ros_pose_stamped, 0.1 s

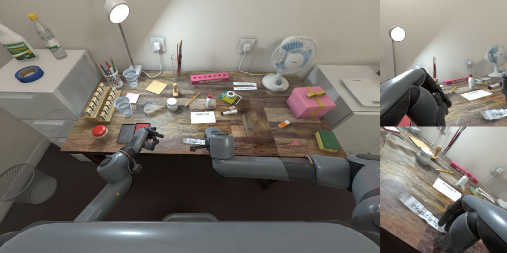R 454 -83 21, 1 3 -100, 100 -5 1, 20, tips 17 28 124, 25 65 125, 6 64 125, -13 41 66. L 466 130 68, 42 -64 -64, -84 -1 -55, 0, tips 24 -44 81, 23 -47 124, 6 -44 75, -13 -40 67. Base. Head 0 55. Camera 122 0 632, 57 0 -82, 0 -100 0
right_pose: {position: {x: 0.4542, y: -0.0830, z: 0.0208}, orientation: {x: -0.725, y: -0.689, z: -0.013, w: 0.005}}
right_gripper: {position: 0.0196}
right_thumb: {thumb_x: 0.0168, thumb_y: 0.0284, thumb_z: 0.1238}
right_index: {index_x: 0.0251, index_y: 0.0648, index_z: 0.1247}
right_middle: {middle_x: 0.0056, middle_y: 0.0644, middle_z: 0.1245}
right_ring: {ring_x: -0.0131, ring_y: 0.0406, ring_z: 0.0665}
left_pose: {position: {x: 0.4656, y: 0.1299, z: 0.0681}, orientation: {x: 0.572, y: -0.704, z: 0.420, w: 0.040}}
left_gripper: {position: 0.0000}
left_thumb: {thumb_x: 0.0236, thumb_y: -0.0436, thumb_z: 0.0807}
left_index: {index_x: 0.0235, index_y: -0.0473, index_z: 0.1239}
left_middle: {middle_x: 0.0056, middle_y: -0.0438, middle_z: 0.0753}
left_ring: {ring_x: -0.0131, ring_y: -0.0404, ring_z: 0.0666}
base: {forward: 0.0000, left: 0.0000, turn_left: 0.000}
head: {pan: -0.001, tilt: 0.958}

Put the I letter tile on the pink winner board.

right_pose: {position: {x: 0.4542, y: -0.0830, z: 0.0366}, orientation: {x: -0.725, y: -0.689, z: -0.013, w: 0.005}}
right_thumb: {thumb_x: 0.0169, thumb_y: 0.0283, thumb_z: 0.1240}
right_index: {index_x: 0.0248, index_y: 0.0644, index_z: 0.1247}
right_middle: {middle_x: 0.0056, middle_y: 0.0640, middle_z: 0.1246}
right_ring: {ring_x: -0.0132, ring_y: 0.0406, ring_z: 0.0666}
left_pose: {position: {x: 0.4655, y: 0.1299, z: 0.0682}, orientation: {x: 0.572, y: -0.704, z: 0.420, w: 0.040}}
left_thumb: {thumb_x: 0.0238, thumb_y: -0.0438, thumb_z: 0.0800}
left_index: {index_x: 0.0232, index_y: -0.0473, index_z: 0.1237}
left_middle: {middle_x: 0.0056, middle_y: -0.0442, middle_z: 0.0755}
left_ring: {ring_x: -0.0131, ring_y: -0.0404, ring_z: 0.0665}
